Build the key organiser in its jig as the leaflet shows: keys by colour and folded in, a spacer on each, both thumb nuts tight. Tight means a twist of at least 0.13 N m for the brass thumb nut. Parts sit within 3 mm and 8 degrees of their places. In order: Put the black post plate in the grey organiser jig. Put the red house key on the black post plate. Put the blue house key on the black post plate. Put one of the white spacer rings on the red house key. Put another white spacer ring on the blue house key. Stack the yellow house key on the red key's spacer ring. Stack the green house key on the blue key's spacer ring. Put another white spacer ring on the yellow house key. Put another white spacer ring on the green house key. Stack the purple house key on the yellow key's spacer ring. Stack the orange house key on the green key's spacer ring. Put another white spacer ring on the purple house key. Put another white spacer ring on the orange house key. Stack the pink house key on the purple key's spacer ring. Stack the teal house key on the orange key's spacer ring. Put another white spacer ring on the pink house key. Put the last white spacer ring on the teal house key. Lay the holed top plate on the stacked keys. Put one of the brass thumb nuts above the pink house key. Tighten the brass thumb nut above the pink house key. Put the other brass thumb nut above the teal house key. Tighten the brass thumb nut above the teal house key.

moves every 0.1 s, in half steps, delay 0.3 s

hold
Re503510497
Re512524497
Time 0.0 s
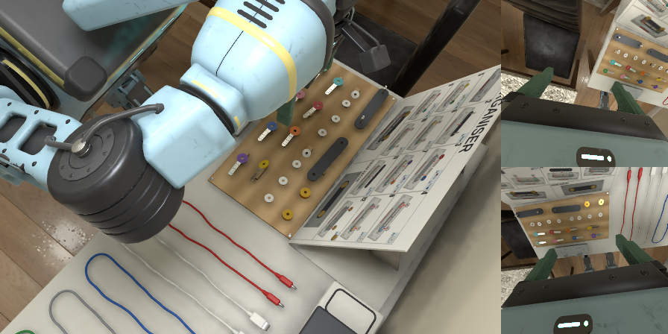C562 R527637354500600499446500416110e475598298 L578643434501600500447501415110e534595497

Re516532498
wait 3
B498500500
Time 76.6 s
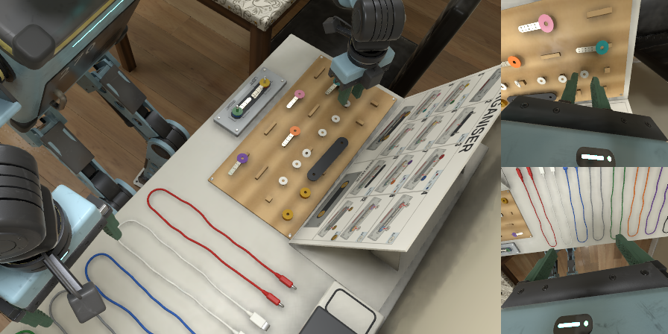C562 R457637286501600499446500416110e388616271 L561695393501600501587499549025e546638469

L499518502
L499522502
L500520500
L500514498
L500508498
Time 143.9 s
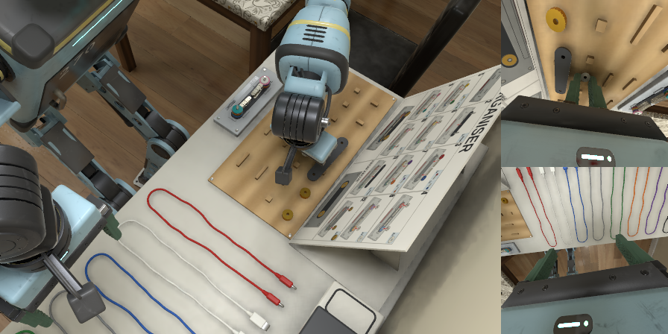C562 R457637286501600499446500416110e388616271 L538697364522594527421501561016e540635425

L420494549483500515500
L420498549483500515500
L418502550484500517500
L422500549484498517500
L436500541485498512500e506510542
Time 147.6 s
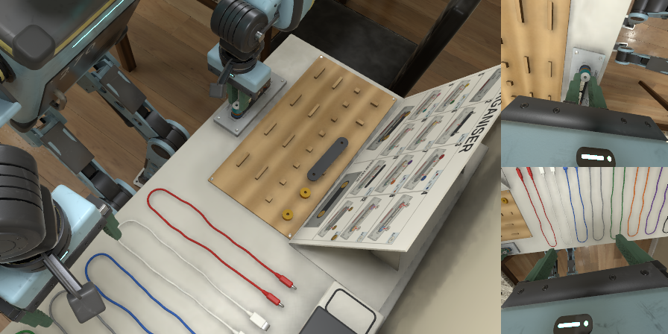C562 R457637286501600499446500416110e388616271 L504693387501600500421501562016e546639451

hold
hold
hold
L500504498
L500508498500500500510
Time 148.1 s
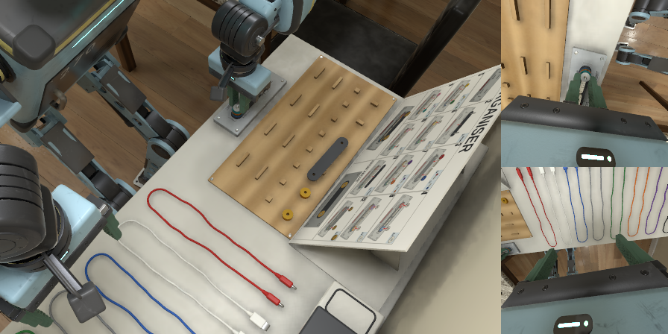C562 R457637286501600499446500416110e388616271 L504696387501600500421501562016e546640451

L500506498500500500508
hold
hold
hold
hold
L500486500
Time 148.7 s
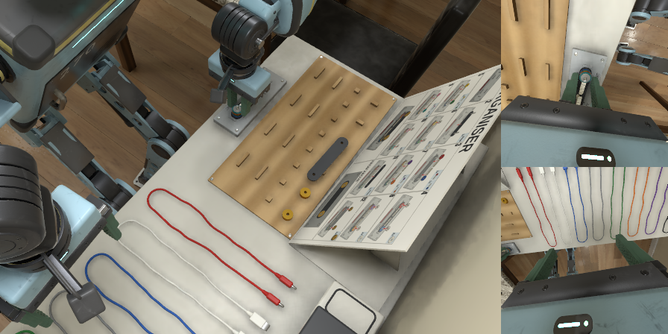C562 R457637286501600499446500416110e388616271 L504697387501600500421501562024e546641451

L503476503
L513482517
L522496531
L528504538e501496553
L528510536e502496555
L516518523
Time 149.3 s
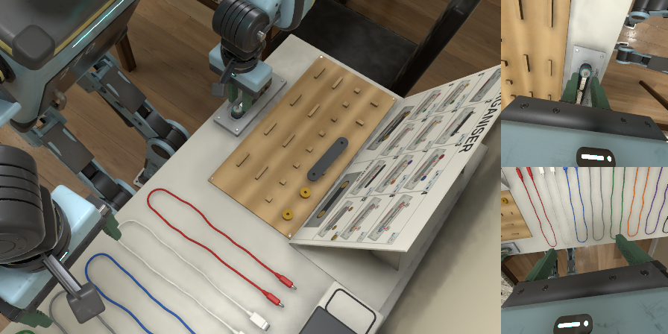C562 R457637286501600499446500416110e388616271 L506693389501600500421501561024e547639456

L504526507
L500526500
L500520500
L500510500
hold
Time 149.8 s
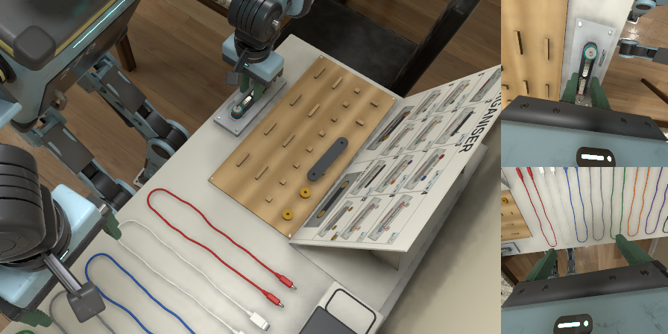C562 R457637286501600499446500416110e389616271 L510698395501600500421501562024e547641463

hold
L500500500500500500492
hold
hold
hold
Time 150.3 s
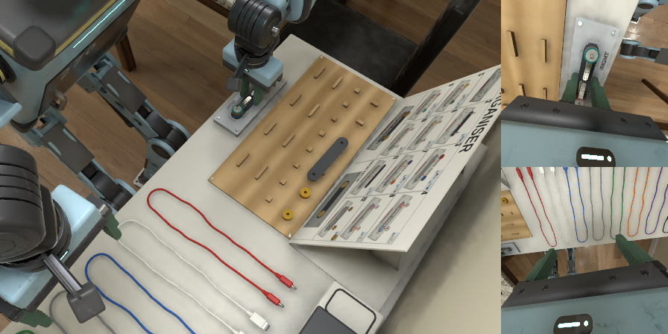C562 R457637286501600499446500416110e389616271 L510700395501600500421501562020e547642463

L500500500500500500497
hold
L500500500500500500496
hold
hold
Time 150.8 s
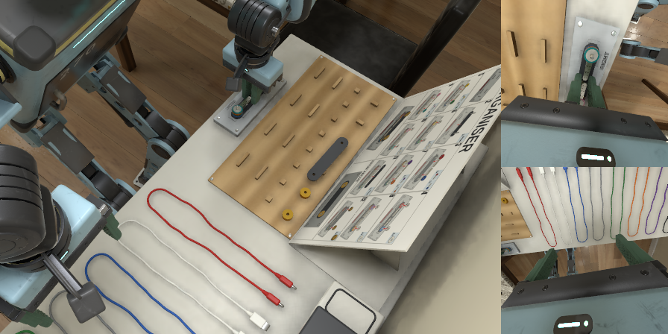C562 R457637286501600499446500416110e389616271 L510700395501600500421501562013e547642463

hold
hold
hold
L500500500500500500514
hold
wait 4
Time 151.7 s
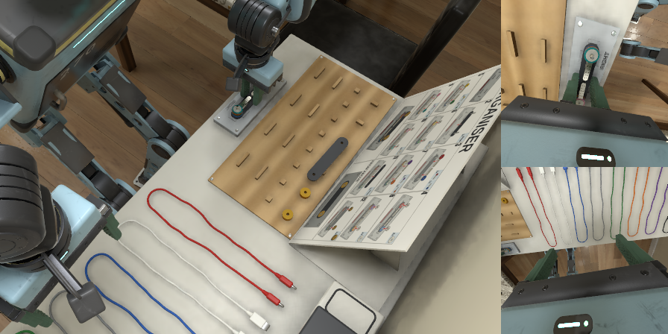C562 R457637286501600499446500416110e389616271 L510700395501600500421501562022e547642463

L500488500
L503476497500500500510
L515466486
L530462472
L548476455500502500500
L563492441
L569500437500504500500e499496463
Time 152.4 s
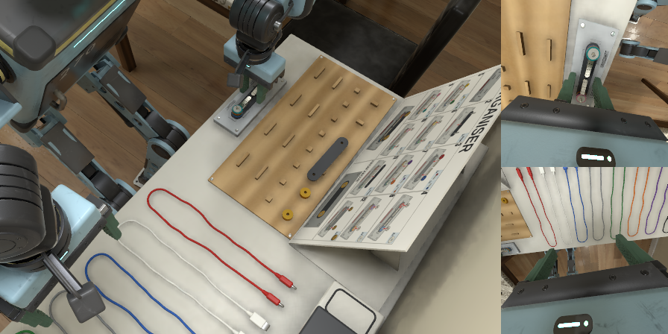C562 R457637286501600499446500416110e389616271 L513694393501600500421501562032e547638461

L568502435e498494461
L570502435e497498455
L570504435500502500500e496500452
L570504435e494500450
L567508438500504498500e491504447
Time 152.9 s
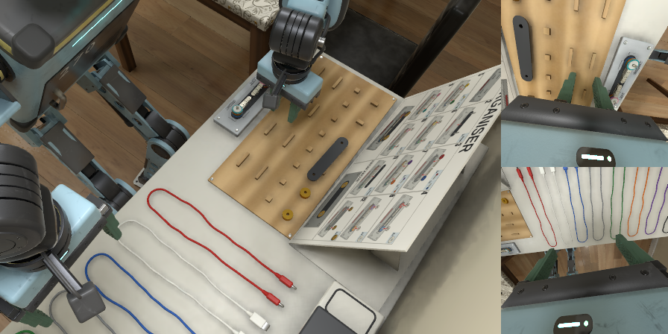C562 R457637286501600499446500416110e388616271 L530692377501600501423500563032e546637451

L555516449e490506453
L538524464
L520518481
L507506494
hold
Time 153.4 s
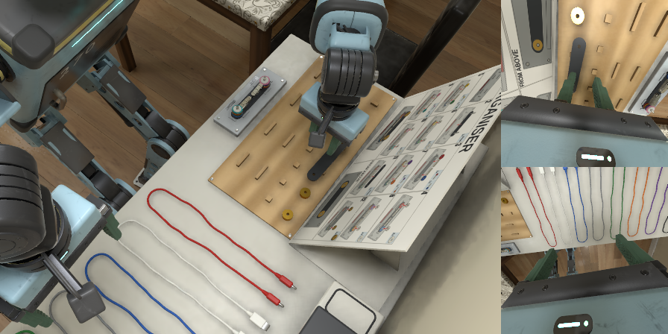C562 R457637286501600499446500416110e388616271 L547694361501600501424500565032e544639437

hold
L500508500
L500516500
L500518500
L500516500
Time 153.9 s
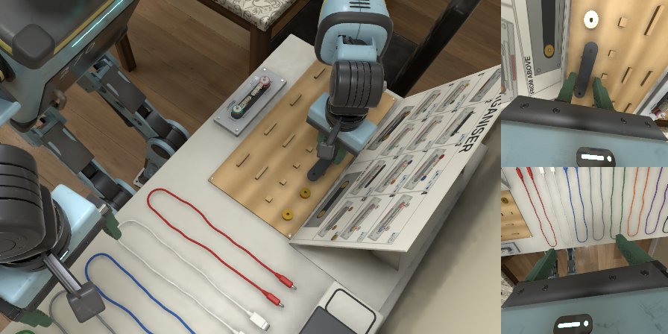C562 R457637286501600499446500416110e388616271 L548696360501600501424500565032e544639437

L500514500
L500508500
hold
L500500500500500500486
hold
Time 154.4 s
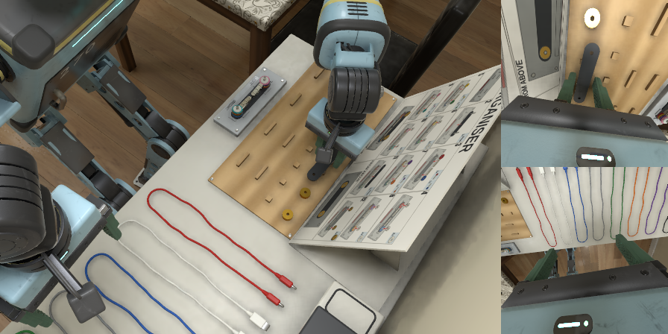C562 R457637286501600499446500416110e388616271 L549700360501600501424500565032e544641437

hold
L500500500500500500492
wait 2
L500488500
L497476503
L483460515
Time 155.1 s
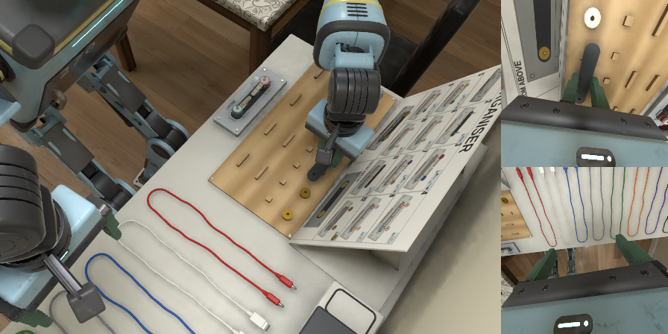C562 R457637286501600499446500416110e388616271 L549700360501600501424500565023e544641437

L467454531
L447466553500498500500e511480551
L430486567e511488559
L422496573500496502500e508496558
L422500573e506502556
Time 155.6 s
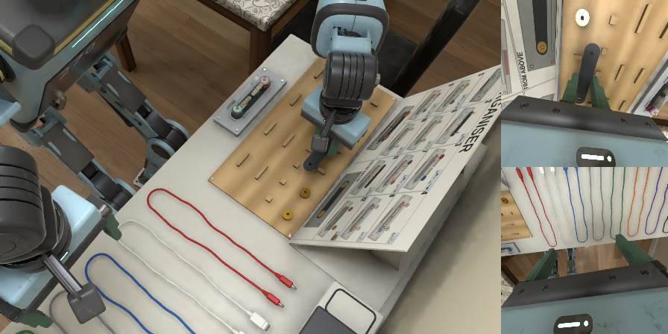C562 R457637286501600499446500416110e388616271 L543692365502600500424501565023e545637444

L424498573500496502500e503500553
L425500571
L438500557
L456500540500498502500
L477500522
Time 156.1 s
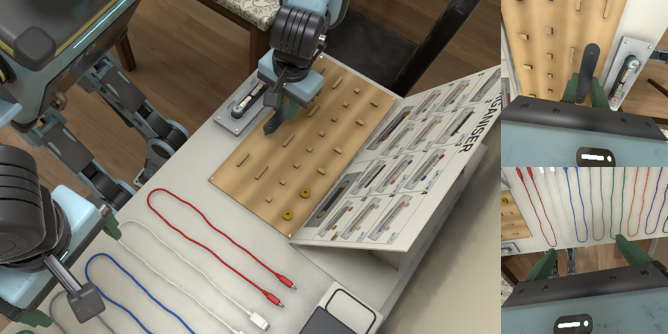C562 R457637286501600499446500416110e389617271 L523691385502600500422501562023e547637459

hold
hold
hold
L491502506
L485502512500498500500
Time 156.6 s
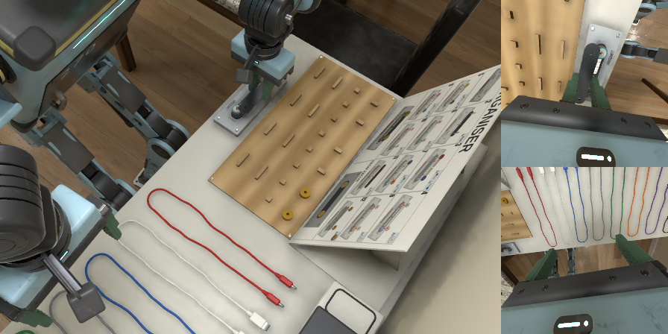C562 R457637286501600499446500416110e389617271 L515691392501600500421501562023e547637462

L481504515
L483506515
L490510509502500500500
L495512503
L498512499
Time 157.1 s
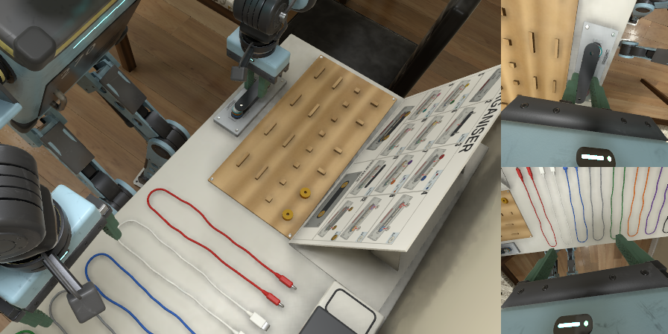C562 R457637286501600499446500416110e389617271 L511691395501600500421501561023e547638463

L500510498
L502510500
L500510500
L500510500
L500508500
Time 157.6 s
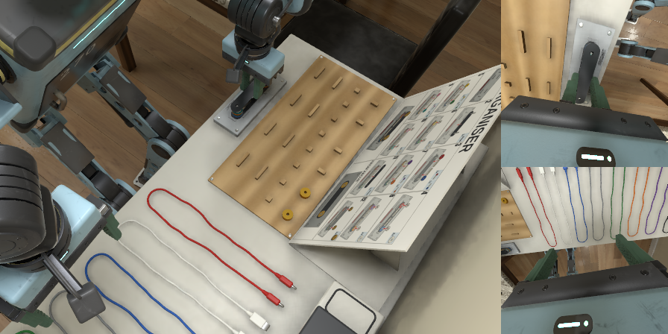C562 R457637286501600499446500416110e389617271 L510694395501600501421500561023e547640463

hold
hold
hold
L500500500500500500510
L500500500500500500508
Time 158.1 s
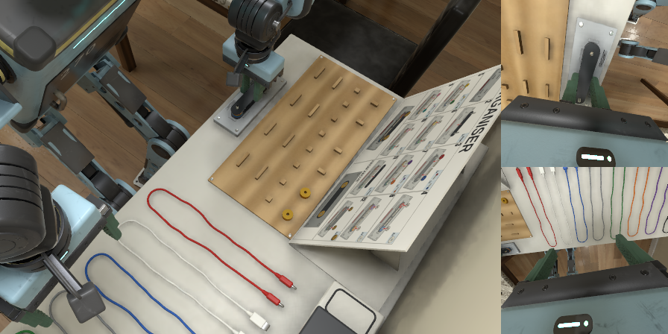C562 R457637286501600499446500416110e389617271 L510696395501600501421500561023e547640463

hold
hold
hold
hold
hold
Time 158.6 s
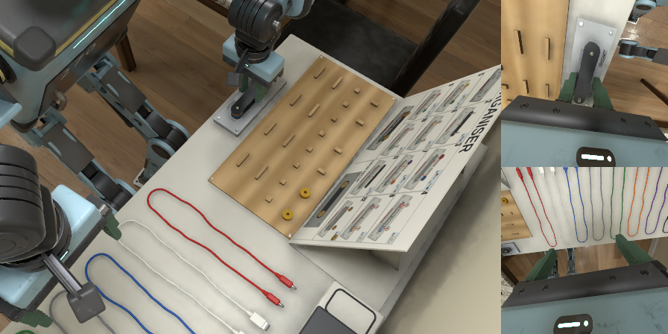C562 R457637286501600499446500416110e389617271 L510696395501600501421500561031e547640463

hold
L500478500
L500440500e503460503
L506432490500492500497
L515458469500480500500
L527484442500466500500
L539496418500450500500
L546500406500442500500
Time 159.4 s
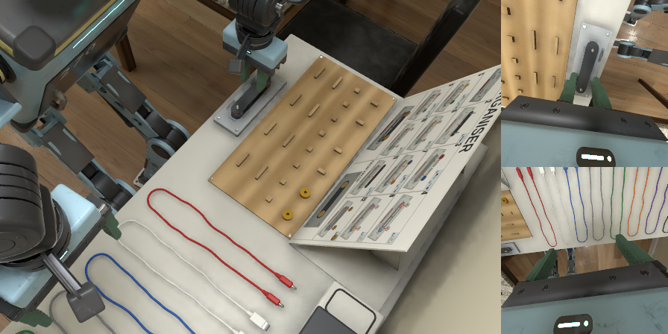C562 R457637286501600499446500416110e389616271 L512685392501600500417501555028e547634461

L547502401500440500500
L545502402500438500500e487494423
L545502402500438500500
L547500401500438498500
L547504401500438498500
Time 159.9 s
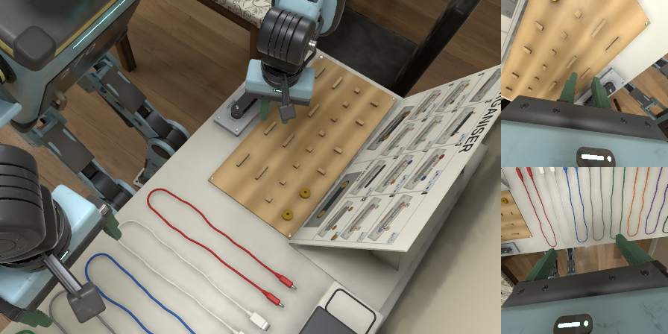C562 R457637286501600499445500416110e389616271 L524684367501600501400501505028e545633441

L543506411500446498500
L532516432498458500500
L520534458498474499500
L510560483500488498500e492524485
L503560497
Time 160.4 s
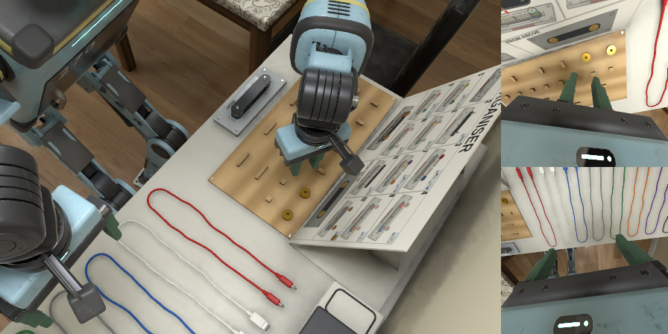C562 R457637286501600499446500416110e388616271 L535686343501600501411501455028e537634420

L500530500
hold
hold
hold
L500510500
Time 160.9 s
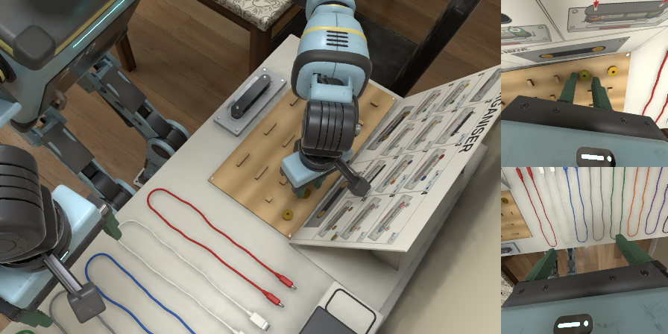C562 R457637286501600499446500416110e389616271 L536696341501600501413502450028e536638418

L499520502
L499524502
L500520500
L500514500
L500510500
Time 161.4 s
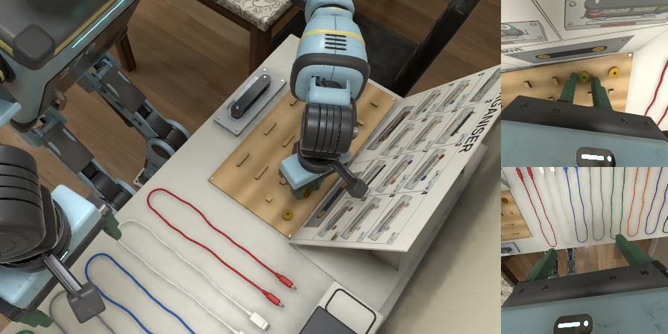C562 R457637286501600499446500416110e389616271 L536698342501600501413502450028e536640418

hold
hold
L500500500498500500486
hold
L500500500500500500500
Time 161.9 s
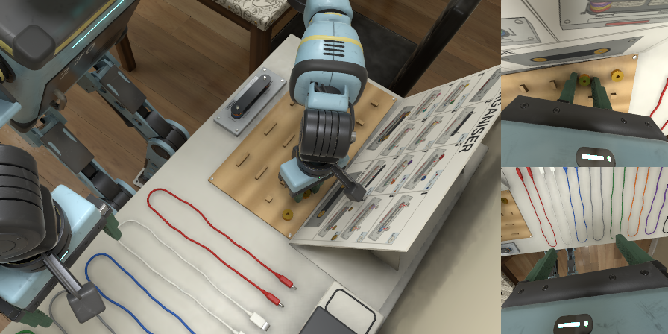C562 R457637286501600499446500416110e389616271 L536701342501600501413502450028e536642418

hold
hold
L500498500500500500494
hold
hold
hold
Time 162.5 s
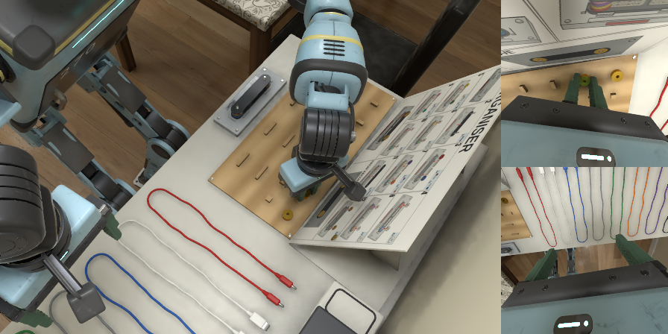C562 R457637286501600499446500416110e389616271 L536701342501600500413501450018e536642418

L500490500
L499476502500498500500
L495460520500484500500
L490452544500466500500
L483456570500446500500e530474569
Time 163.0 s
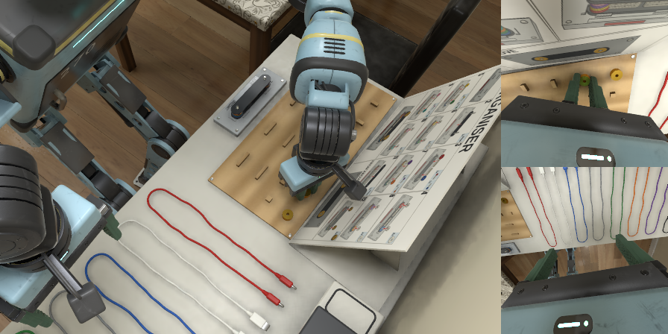C562 R457637286501600499446500416110e389616271 L536699342501600500413501450018e537640419

L477468590502432501500e531478583
L475484597502424501500e528490586
L474498600502422501500e523500589
L474500600500422502500e516500589
L473500598500422502500
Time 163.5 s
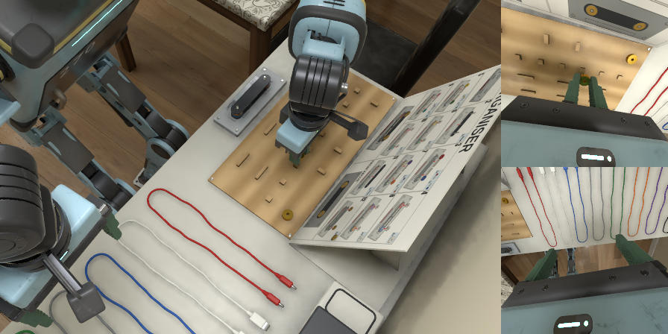C562 R457637286501600499446500416110e388616271 L531689361502600500450501413018e544635437

L473500598502422501500
L474500600502422501500
L474502600502422500500
L475502595500424500500e492496589
L478502578500438502500
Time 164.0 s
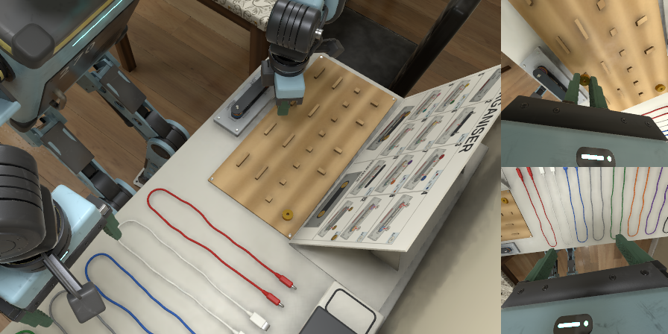C562 R457637286501600499446500416110e388616271 L524689388501600500521500402018e547636461

L486500557502456501500
L493500529502476501500
hold
L500500500
hold
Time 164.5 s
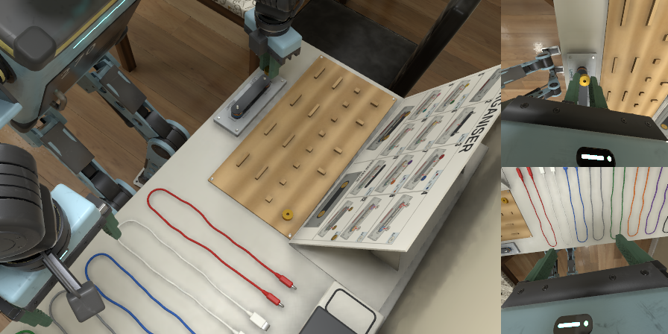C562 R457637286501600499446500416110e389617271 L519689406501600500565499424018e545636478

L500500500
L495508495
L489514490
L492514492
L497512497
L500510500
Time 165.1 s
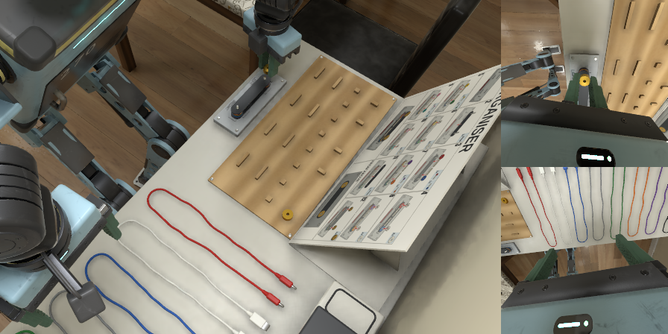C562 R457637286501600499446500416110e389617271 L518691405501600501566500424018e545636477

L500510500
L500508500
L500506500500508500500
L500504500500546498500
L500502500498588499500e498492500
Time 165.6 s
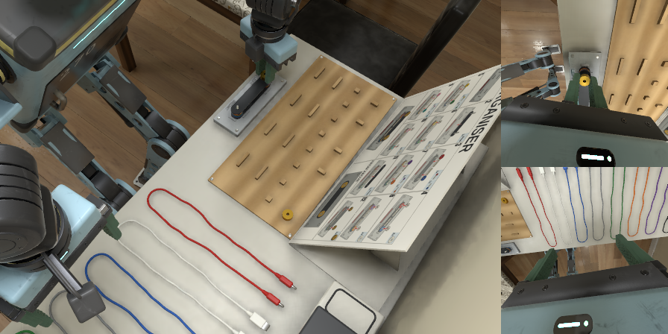C562 R457637286501600499446500416110e389617271 L517694405501600501565500424018e545638476

L500502500500608500500
L500502500500612500500
L498502500500612500500
L498502500500612500500e500496498
L498502500500612500500
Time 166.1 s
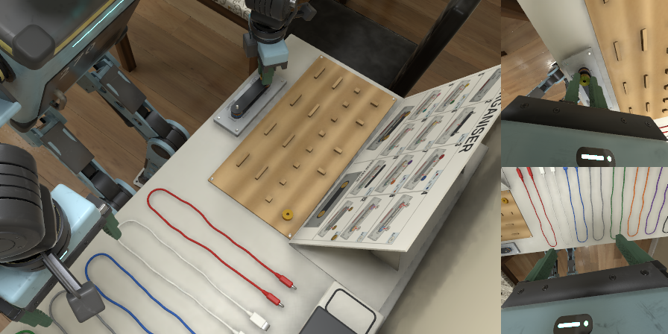C562 R457637286501600499446500416110e388616271 L518694405501600500505500400018e545637477

L500502500500612500500
L500502500500612500500e500498498
L500502500502612500500
L500502500500612500500
L500502500500612500500e500496498
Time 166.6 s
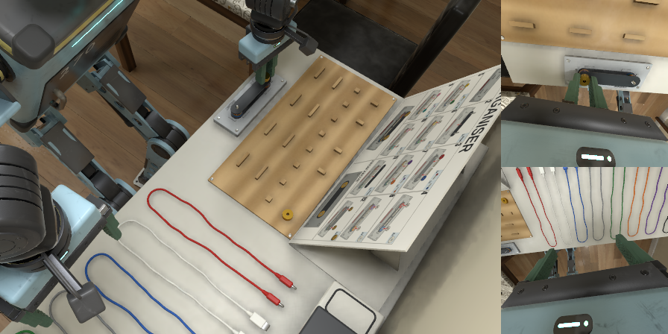C562 R457637286501600499446500416110e388616271 L517694405501600500416501446018e545637477

L500502500500610500500
L500502500500612500500
L500502500500612500500e501494496
L500502500500612500500
L500502500500612498500
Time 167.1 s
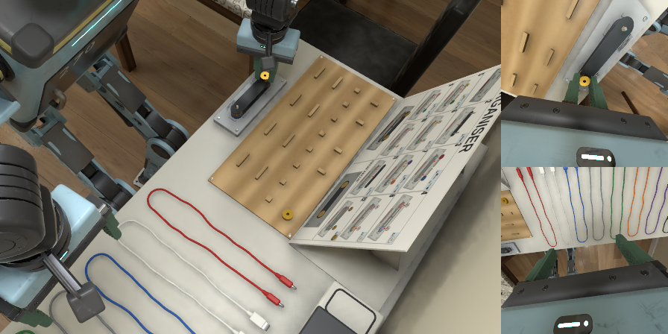C562 R457637286501600499446500416110e388616271 L518694405501600500412500547018e545636476

L500502500498612499500e498500500
L500502500500612500500
L500502500500610500500e500496498
L500502500500610500500
L500502500500612500500
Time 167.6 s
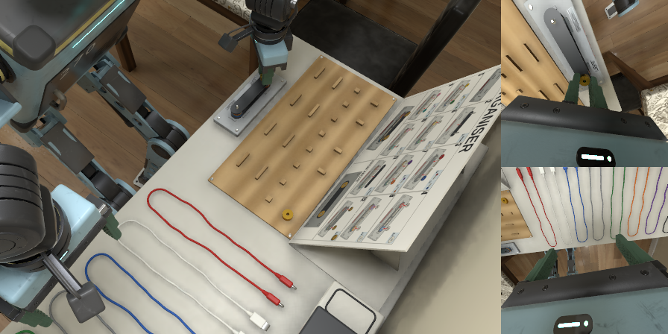C562 R457637286501600499446500416110e388616271 L518694405501600500498500600018e545635476

L498502500498612500500e498498500
L498502500498612500500
L498502500500612500500
L500502500500604500510e500498498
L500502500500564502508
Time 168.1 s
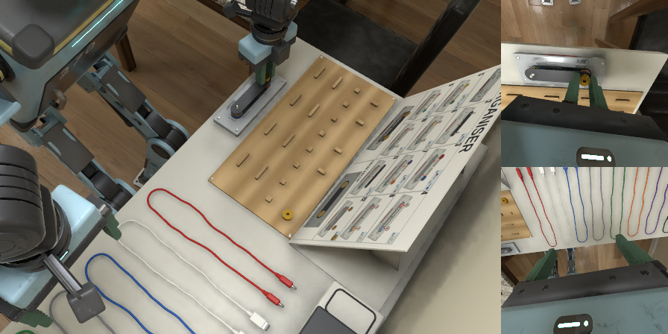C562 R457637286501600499446500416110e388616271 L518694405501600500586499551018e545634476

L500500498500522500500
hold
L500500500500500500500
hold
hold
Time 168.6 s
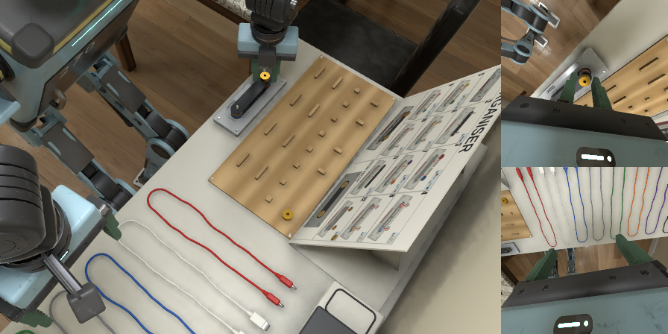C562 R457637286501600499446500416110e388616271 L517695404501600500600499493028e545634476

hold
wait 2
L500500500500452500500
L500500500500406500500e500500502
L500500500500390500500
L500498500500388500500
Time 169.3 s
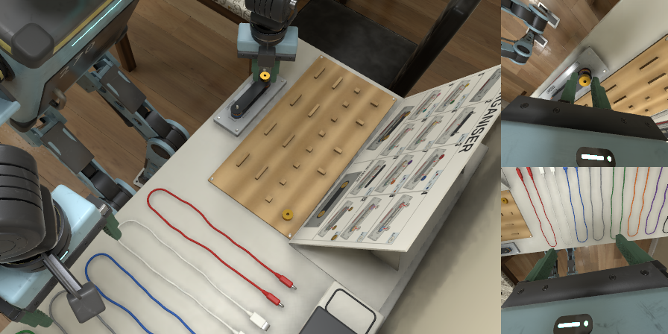C562 R457637286501600499446500416110e388616271 L517695404501600500600499507026e545635476

L500500500500388500500e500502502
L500500500500390500500
L500500500500390500500
L500500500500388500500e500500502
L500500502500388500500
